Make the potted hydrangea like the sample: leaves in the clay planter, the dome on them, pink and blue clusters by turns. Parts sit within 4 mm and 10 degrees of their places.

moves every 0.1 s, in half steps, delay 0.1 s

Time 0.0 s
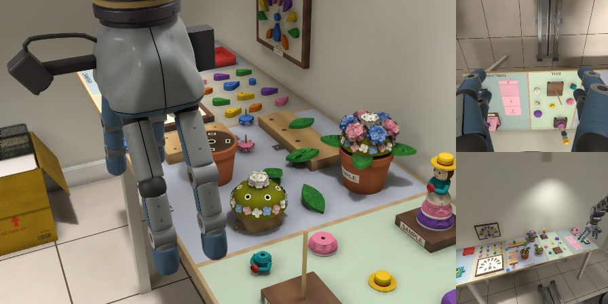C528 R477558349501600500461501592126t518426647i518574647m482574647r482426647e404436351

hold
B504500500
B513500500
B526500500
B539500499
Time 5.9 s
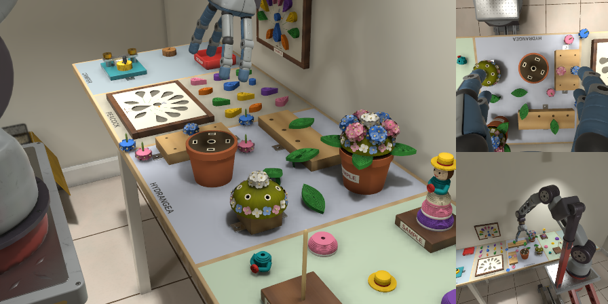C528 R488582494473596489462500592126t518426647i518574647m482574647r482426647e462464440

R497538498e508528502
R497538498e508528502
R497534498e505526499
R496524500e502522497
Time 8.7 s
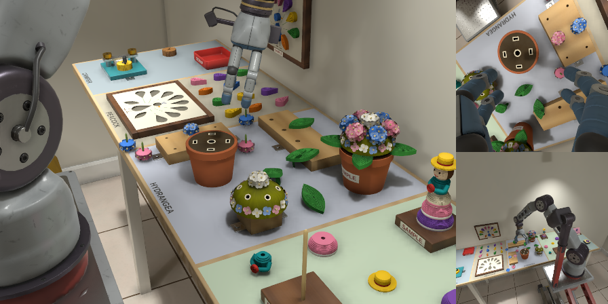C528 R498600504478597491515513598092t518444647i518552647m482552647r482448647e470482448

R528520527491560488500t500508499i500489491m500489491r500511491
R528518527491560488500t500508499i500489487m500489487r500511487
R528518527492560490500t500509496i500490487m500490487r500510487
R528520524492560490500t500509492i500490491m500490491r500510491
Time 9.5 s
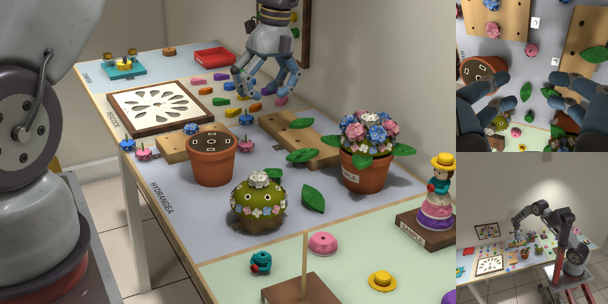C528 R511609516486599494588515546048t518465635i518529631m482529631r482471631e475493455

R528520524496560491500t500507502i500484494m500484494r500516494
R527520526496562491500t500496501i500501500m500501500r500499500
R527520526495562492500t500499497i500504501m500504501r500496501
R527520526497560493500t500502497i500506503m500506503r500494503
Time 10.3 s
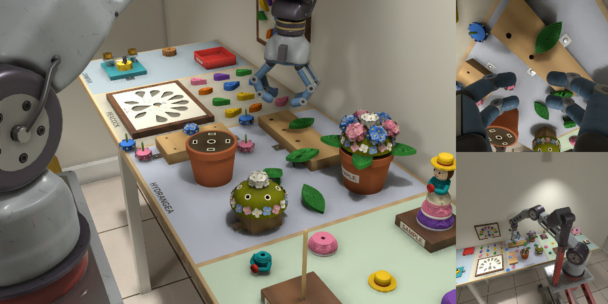C528 R522617527494600497590504458038t518473631i518527630m482527630r482473630e480506462

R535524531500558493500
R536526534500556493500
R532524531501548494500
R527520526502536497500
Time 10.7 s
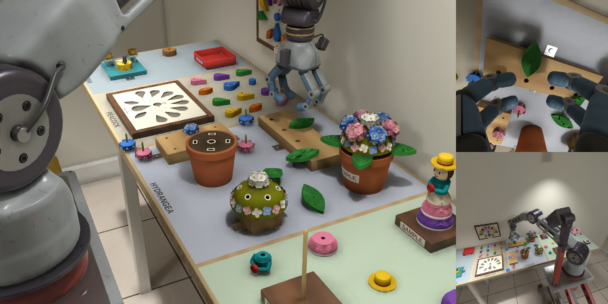C528 R530622534498600499564500423039t518473631i518528630m482528630r482472630e483516466

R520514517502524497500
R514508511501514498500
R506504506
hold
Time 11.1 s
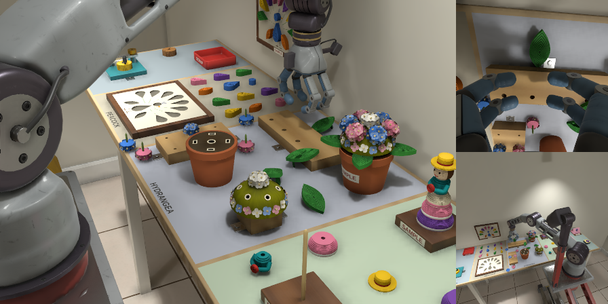C528 R535625538500600500547500412039t518473631i518528630m482528630r482472630e485523467

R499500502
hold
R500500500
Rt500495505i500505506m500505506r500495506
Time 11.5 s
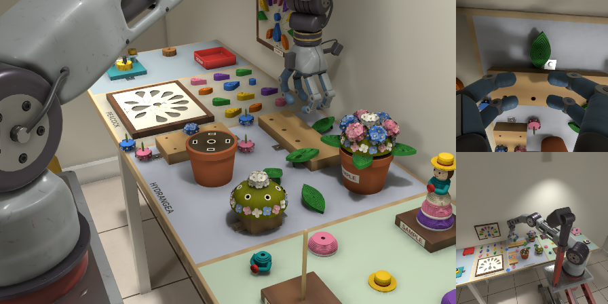C528 R535626538500600500547500412039t518473631i518528630m482528630r482472630e485524468

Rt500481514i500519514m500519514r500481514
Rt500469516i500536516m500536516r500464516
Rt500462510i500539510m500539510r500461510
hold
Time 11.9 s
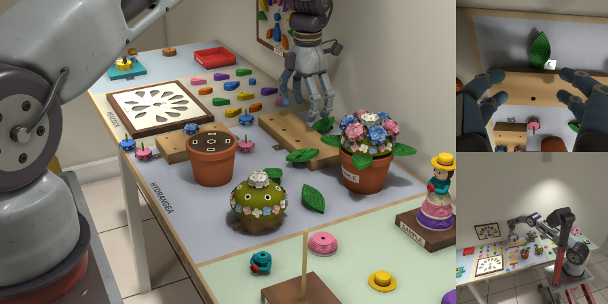C528 R535626538500600500547500412089t518449646i518554646m482554646r482446646e485524468

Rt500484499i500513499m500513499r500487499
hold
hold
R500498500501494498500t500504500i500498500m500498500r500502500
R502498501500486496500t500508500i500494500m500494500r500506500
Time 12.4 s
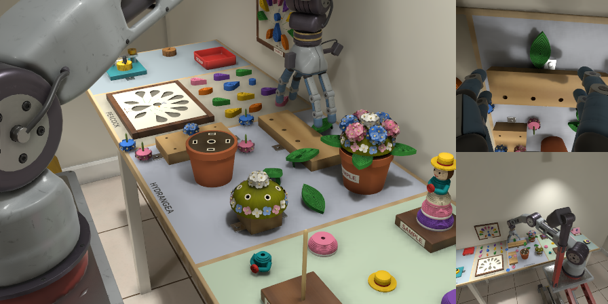C528 R535626538500600500547500412126t518426647i518573647m482573647r482427647e485524468

R502496501500472496500t500511500i500491500m500491500r500509500
R503494499501458494500t500510500i500490500m500490500r500510500
R505492499501444491500t500508500i500490500m500490500r500510500
R504492500500436488500t500506500i500489500m500489500r500511500
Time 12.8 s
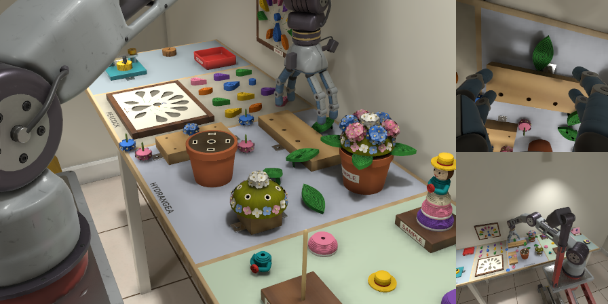C528 R535625538503600501564499423111t518438647i518564647m482564647r482436647e484522467

R503494499498434487500t500504500i500489500m500489500r500511500
R503492499498432487500t500505500i500489500m500489500r500511500
R504494500497432486500t500506500i500489500m500489500r500511500
R504494500495434485500t500507500i500488500m500488500r500512500
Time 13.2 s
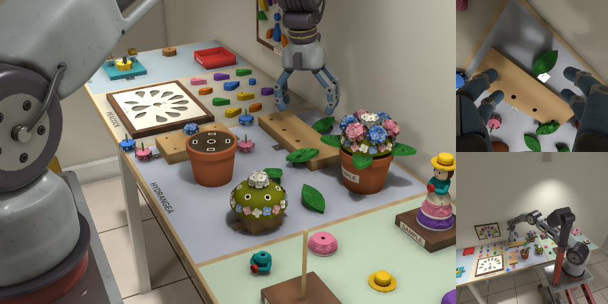C528 R536623538511599504592491463091t518445647i518552647m482552647r482448647e482517467

R503494502494434487500t500508500i500488500m500488500r500512500
R504496500492434486500t500508500i500488500m500488500r500512500
R505498499491434485500t500508500i500489500m500489500r500511500
R503496499489434484500t500508500i500495500m500495500r500505500
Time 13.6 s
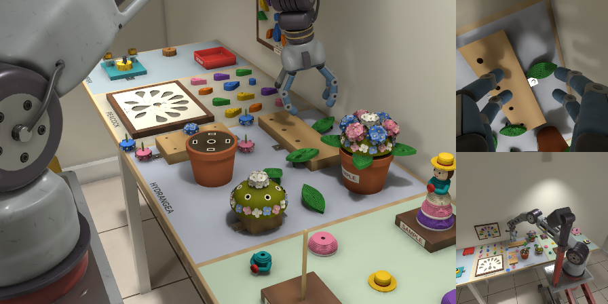C528 R538622538519598507597480512068t518454647i518538647m482538647r482462647e481513466

R504496500489434484500t500509500i500495500m500495500r500505500
R504496500486434484500t500510500
R505496499484436483500t500503499i500493499m500493499r500507499
R504496500484436483500t500514496i500477493m500477493r500523493
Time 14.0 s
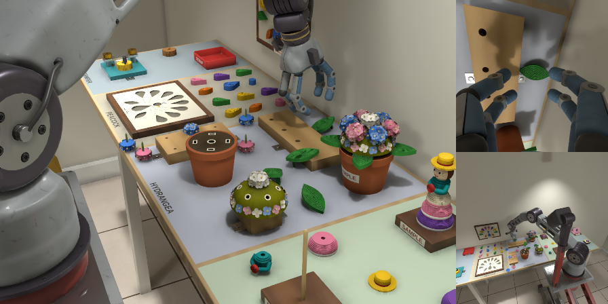C528 R539621538527596509576473559050t518465647i518531647m482531647r482469647e479510466

R506496501484436483500t500502500i500501500m500501500r500499500
R506498501483436482500t500502501i500506501m500506501r500494501
R505500499479436480500i500512503m500512503r500488503
R507500500479438480500
